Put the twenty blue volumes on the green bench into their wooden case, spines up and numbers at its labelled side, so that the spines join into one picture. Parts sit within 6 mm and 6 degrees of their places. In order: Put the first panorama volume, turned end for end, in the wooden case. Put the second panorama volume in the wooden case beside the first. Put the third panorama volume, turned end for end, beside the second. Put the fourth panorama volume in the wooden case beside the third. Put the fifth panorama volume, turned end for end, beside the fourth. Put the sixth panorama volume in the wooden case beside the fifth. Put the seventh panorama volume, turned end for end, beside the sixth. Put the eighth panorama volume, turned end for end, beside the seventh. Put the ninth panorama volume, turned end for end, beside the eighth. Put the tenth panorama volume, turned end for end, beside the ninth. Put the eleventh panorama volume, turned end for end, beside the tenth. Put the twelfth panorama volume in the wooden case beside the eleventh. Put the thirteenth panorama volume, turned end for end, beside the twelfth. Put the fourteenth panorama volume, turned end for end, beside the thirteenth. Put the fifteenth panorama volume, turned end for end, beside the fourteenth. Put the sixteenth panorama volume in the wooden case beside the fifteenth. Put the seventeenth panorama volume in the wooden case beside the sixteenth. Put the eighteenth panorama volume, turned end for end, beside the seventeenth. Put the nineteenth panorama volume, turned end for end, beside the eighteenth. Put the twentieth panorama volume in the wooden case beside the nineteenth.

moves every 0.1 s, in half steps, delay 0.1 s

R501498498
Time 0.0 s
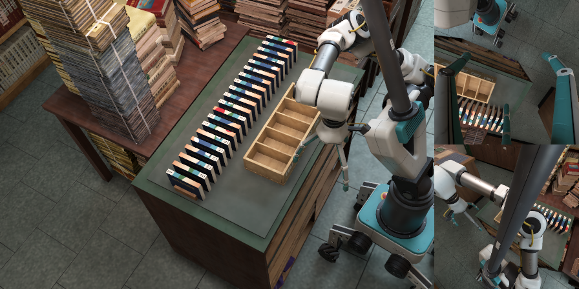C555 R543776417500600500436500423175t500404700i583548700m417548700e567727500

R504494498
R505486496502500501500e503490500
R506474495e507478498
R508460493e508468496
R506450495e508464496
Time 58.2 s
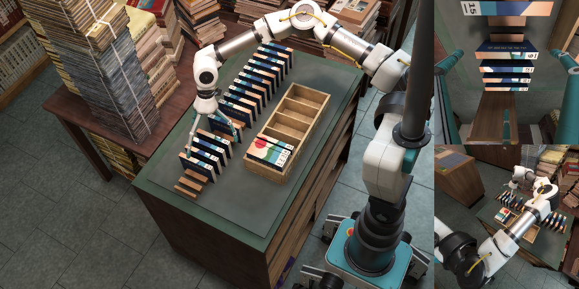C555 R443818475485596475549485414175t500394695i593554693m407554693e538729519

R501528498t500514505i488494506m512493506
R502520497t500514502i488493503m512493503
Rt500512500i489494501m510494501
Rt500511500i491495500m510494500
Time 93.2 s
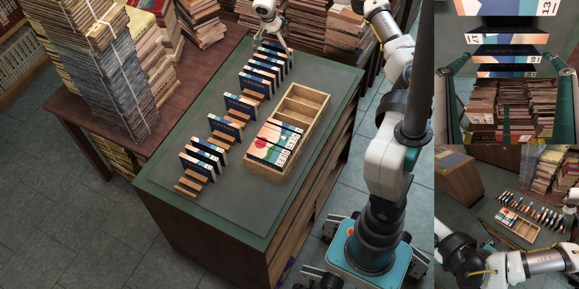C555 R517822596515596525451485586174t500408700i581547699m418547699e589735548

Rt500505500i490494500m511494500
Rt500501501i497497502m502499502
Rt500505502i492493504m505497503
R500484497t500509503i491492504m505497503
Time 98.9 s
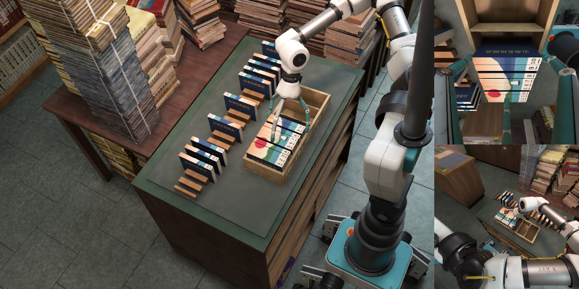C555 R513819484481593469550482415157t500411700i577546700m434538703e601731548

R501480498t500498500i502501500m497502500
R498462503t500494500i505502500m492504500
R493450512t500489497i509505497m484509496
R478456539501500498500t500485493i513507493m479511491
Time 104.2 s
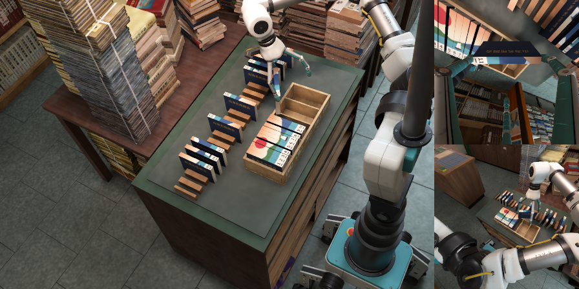C555 R523789513530595505533485593154t500414700i577546700m434538703e583719543

R528496453500388500500e507464490
R522496454501396498500e508470493
R517500461501410498500e505486496
R510506470498434499500e508502503
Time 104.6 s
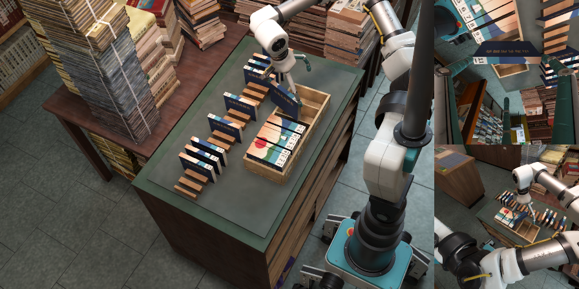C555 R526789507521595523469484594154t500414700i577546700m435538703e583713541

R506512479498456499500e506506505
R505512486498478499500
R503510492
R501504496
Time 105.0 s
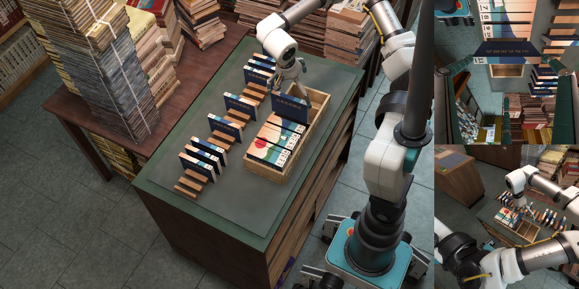C555 R527792505516595527451485586154t500414700i577546700m434538703e583714541

R500500497499500502500
hold
hold
hold
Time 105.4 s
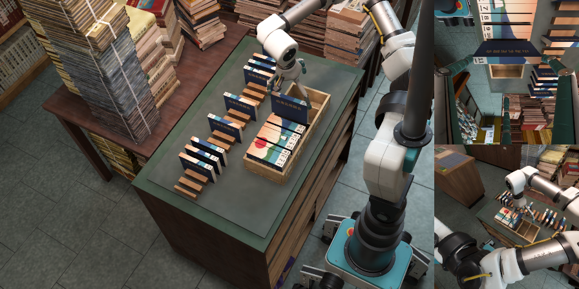C555 R527792505516595526451485586154t500414700i577546700m434538703e583714542

R501500496503500500500
R501506496506500499500
R499520494
R499532494
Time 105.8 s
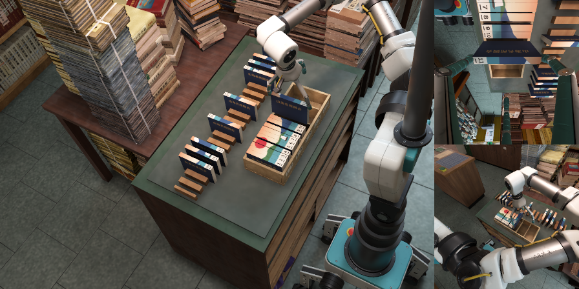C555 R527794505516595528451483585154t500414700i577546700m435538703e582714541

R499542494502500501500i492488503
R499548494
R498552493
R499556494499500502500
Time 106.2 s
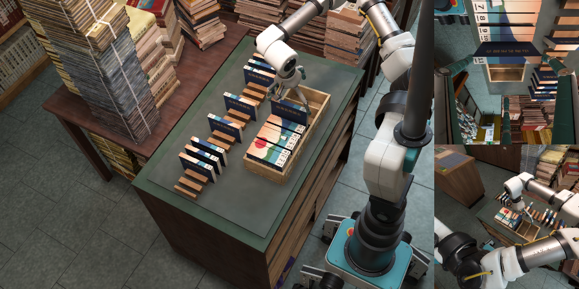C555 R526802504516594529451482585155t500414700i577545700m435538703e579718542

R499560494496500502500e500526507
R499562494495500504500
R499558494495500504500
R501552496495500504500
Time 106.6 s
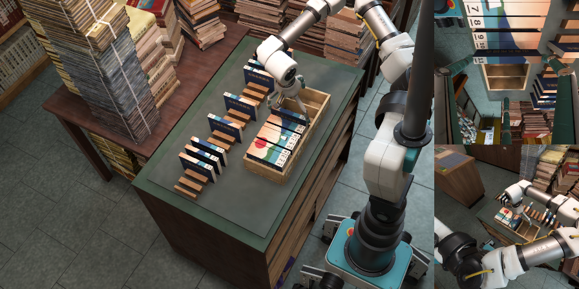C555 R526814504515595527451483586155t500414700i577545700m435538703e578723543

R501536496
R501522496499500502500
hold
R501502496
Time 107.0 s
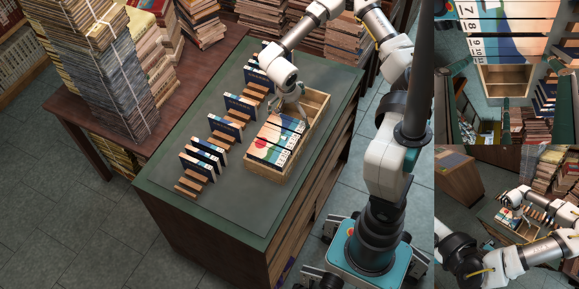C555 R526819504514596526451484586155t500414700i577545700m435538703e577726543

hold
hold
R500500497501500498500t500504501i496495501
Rt500501500i499500500
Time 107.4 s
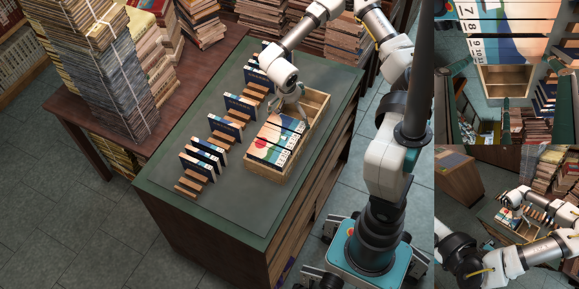C555 R526819504514596526451484586155t500413699i577545700m435538703e577726543

Rt500499500i501500500m499501500
Rt500498500i502500500m498501500
R501492498t500497500m497502500
R500482497t500497500i502501500m497502500
R494464495t500492499i507504498m489507498
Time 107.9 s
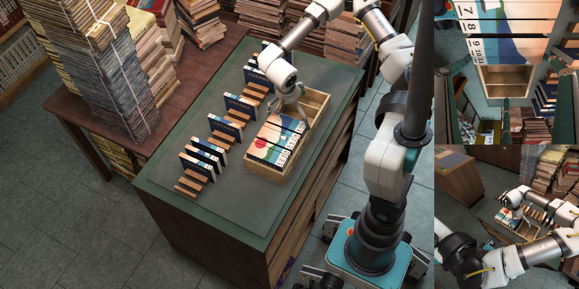C555 R526819504515595526451484586161t500410699i580546699m432539703e577725543

R483452492t500487496i512507494m482510494
R455456486t500484493i515508491m479512490
R427470477t500488494m484509491
R393486469t500494496i504502497e413494462
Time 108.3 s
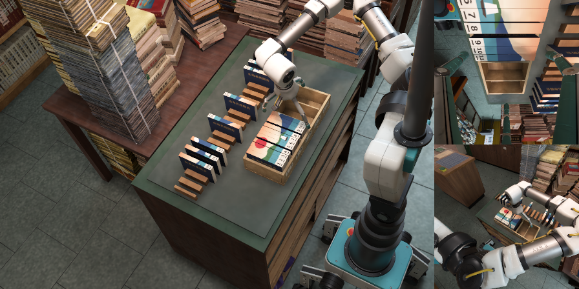C555 R521812502515595526451484586175t500394694i594554692m412551695e572722541

R369494461m496502497e394496447
R354496457m498501499e387502437
R350498456e389512431
R349498458499498502500e394516425
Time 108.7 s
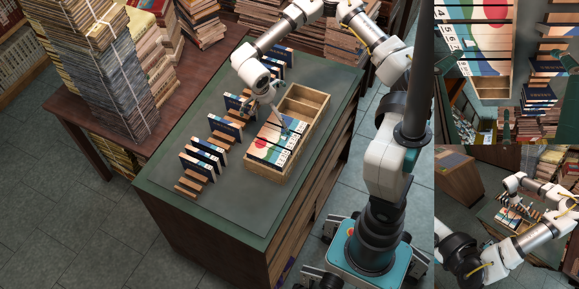C555 R498811496516595526451484586175t500391691i596555691m405555691e552722530

R349498458499498502500e397516414
R349498458
R351498457
R363502462
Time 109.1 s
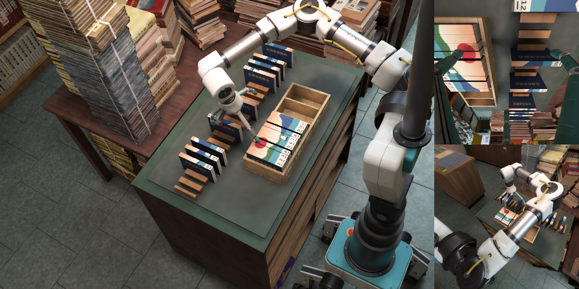C555 R471811489516595525451486586175t500391691i596555691m405555691e533726512

R381506468500500503500
R413516476
R442522484
R472524491
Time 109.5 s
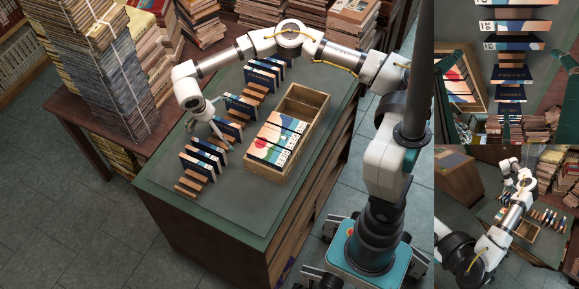C555 R451813484516596525451486586175t500391691i596555691m405555691e521732497

R490518497
hold
hold
hold
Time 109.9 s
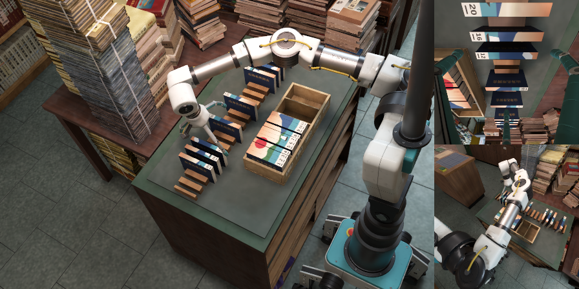C555 R448817484515596525451485586175t500391691i596555691m405555691e520733496

hold
R501508498t500505503i495497504m506497504
R501520498t500510507i490494507m510494507
R502530497t500511507i490494507m511494507
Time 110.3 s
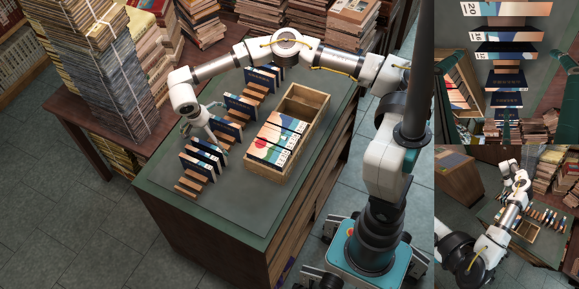C555 R448818484515596525451485586175t500396695i591552694m410552695e520734496

R502528497t500511505i490494505m510494505
R502518497t500512502i491495503m510494502
Rt500511501i491495501m509495501
Rt500512500i490494500m510494500
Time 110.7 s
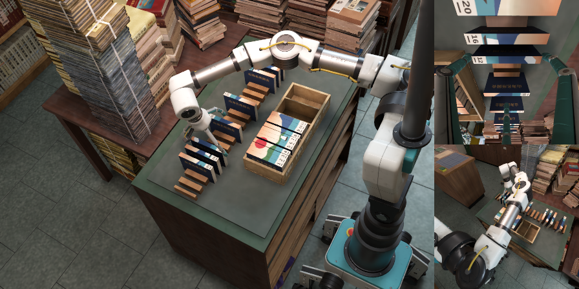C555 R448822484515596525451485586166t500411699i578545700m424544700e520736496

Rt500501500i499499500m501500500
Rt500504502i494495503m504498502
Rt500507503i488490505m507496503
R502484497i488491504
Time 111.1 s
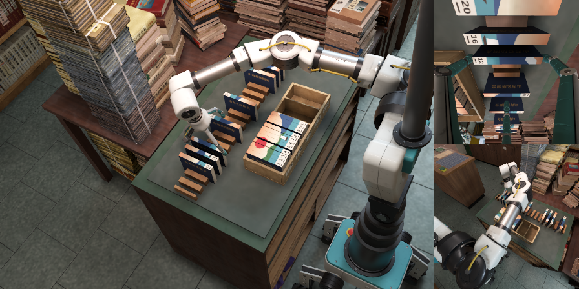C555 R448822484515596525451485586159t500413700i576546700m430541702e520736496

R501468498t500509501i489490503m507496501
R500436497
R504406498
R514378501t500508502i491489503
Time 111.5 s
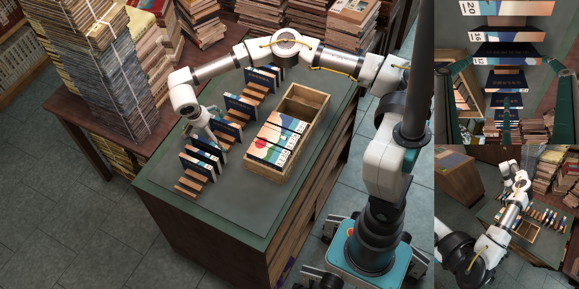C555 R448814484515596525451485586152t500414699i575546700m437537703e521732496

R532370507
R564382516
R595406527
R623440536i492488503
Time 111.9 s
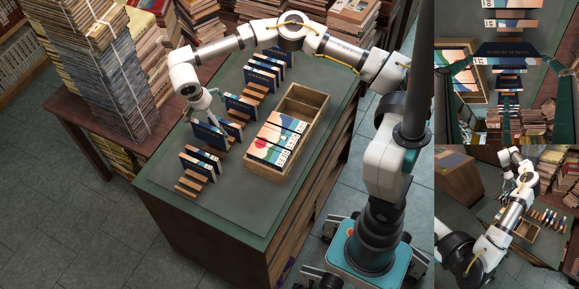C555 R457793487514596526451484586152t500414700i575546700m437537703e529719505

R640466544500500497500
R649486545e602478600
R652494545e611480595
R652498545e615490587
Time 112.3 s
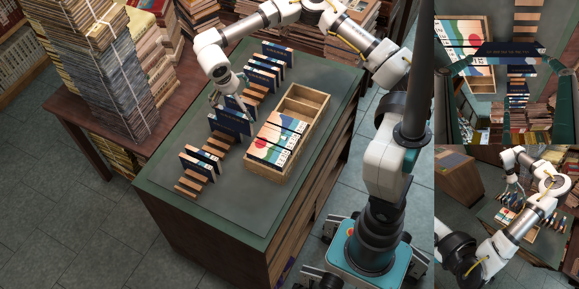C555 R483789495515595526450484585153t500414699i576546700m437537703e548713523

R651498542500502497500
R650498544
R647498544
R638498540
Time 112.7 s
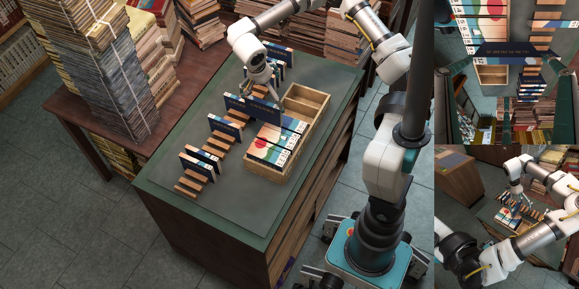C555 R510789503515595526451484586153t500414699i576546700m437537703e570713537

R623502533e611512542
R589506525e585514530
R559510515
R531512506
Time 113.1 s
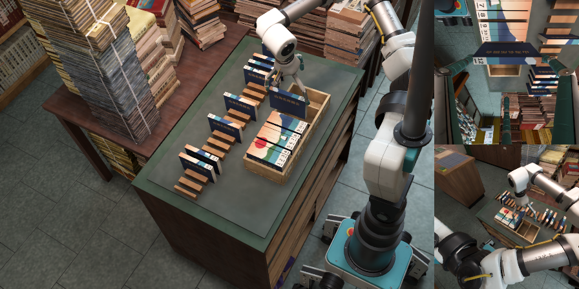C555 R528790508515595526451485586153t500414699i576546700m437537703e587716543

R512512501t499509502i492488503
R502506497501500498500
hold
hold
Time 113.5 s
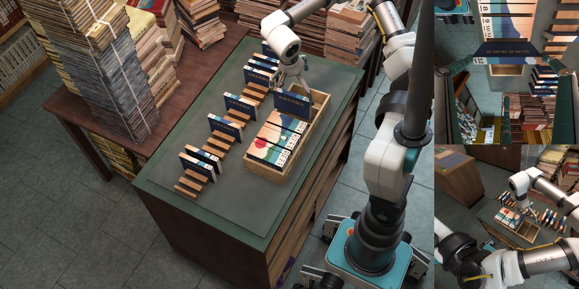C555 R529792509516595526451485586153t500414699i577545700m437537703e587717543

hold
R501502498
R503508500500500503500
R503516500499500504500
R503522500496500505500
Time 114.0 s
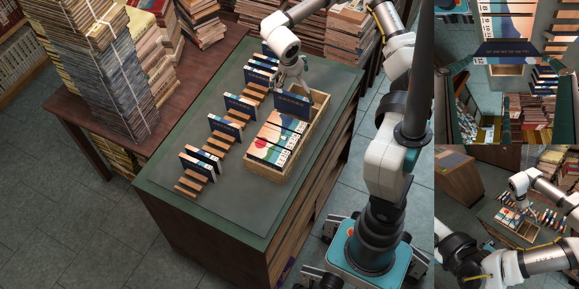C555 R529794509516595526451484586153t500414699i577545700m437537703e588718544

R499528494494500505500
R497532490491500506500
R496532489491500506500
R498532493492500504500
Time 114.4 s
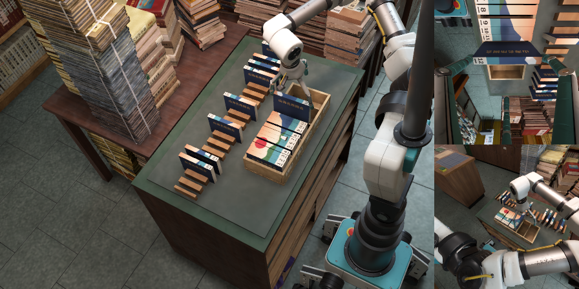C555 R529799508513597523451486586153t500414699i577545700m437537703e590721545

R499532494
R499536494500500500500
R498540493507500498500e481506498
R498546493510500497500
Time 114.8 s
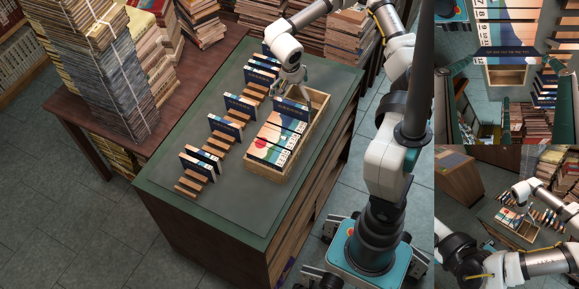C555 R529806508512597521452488587153t500414700i577545700m437537703e589724546

R498548493509500494500
R499550494506500495500
R501544496505500496500
R501536496
